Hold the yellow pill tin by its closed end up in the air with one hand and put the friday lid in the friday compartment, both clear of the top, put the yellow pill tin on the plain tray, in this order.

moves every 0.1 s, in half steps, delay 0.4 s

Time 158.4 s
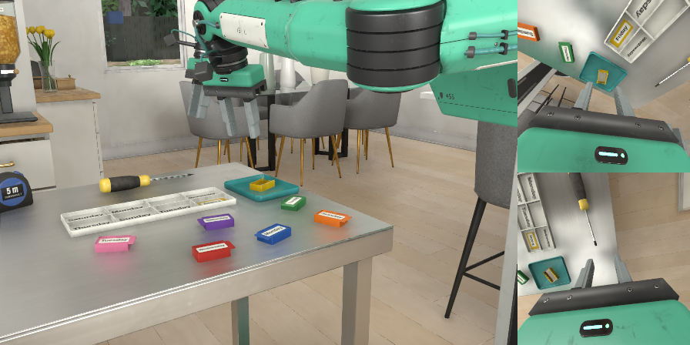C515 R464537523478597487449500586038e531488604 L492539472515597521418501557042e538496385

hold
hold
hold
hold
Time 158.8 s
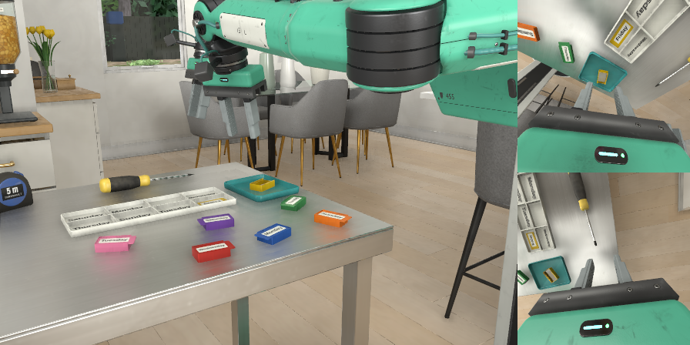C515 R464537522478597487449500586038e531488604 L492539472515597521418501557042e538496385

hold
hold
hold
hold
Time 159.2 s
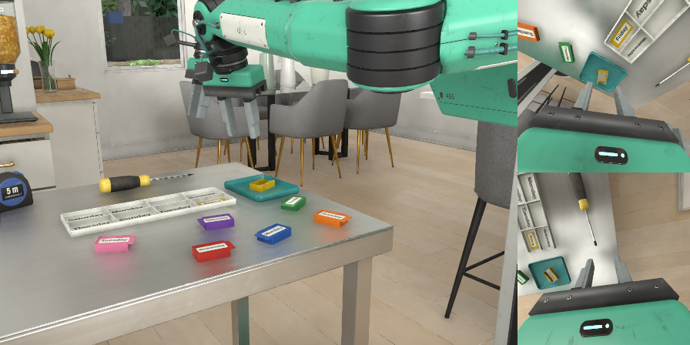C515 R464537522478597487449500586038e531488604 L492539472515597521418501557042e538496385

done
